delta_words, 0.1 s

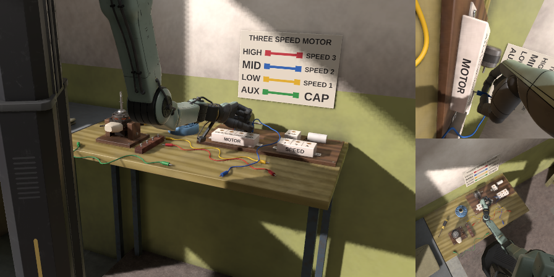R 184 451 1443, 93 36 -4, 7 -10 99, 0, tips 22 39 129, 27 63 131, 8 54 78, -13 51 69. Base. Camera 1330, 1 33 94, 100 -2 0

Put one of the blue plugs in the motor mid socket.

R down 10 near 1 tipaway 0t502517492i501485490m500500498r500501499 B500500500
